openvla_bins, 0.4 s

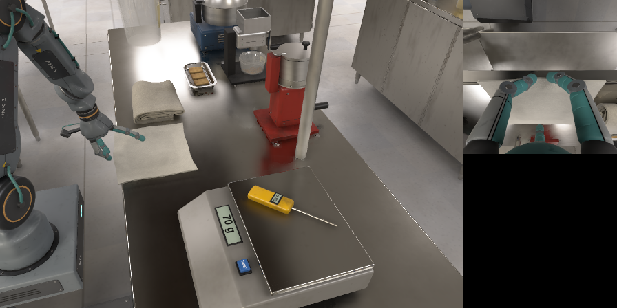R -384 -5 1169, 16 72 68, 23 -70 68, 82, tips 0 -15 151, 19 11 150, -95 55 129. Camera 788, 0 -76 -65

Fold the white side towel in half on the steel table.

126 145 142 128 128 128 122 128 130 127 123 125 127 128 128 128
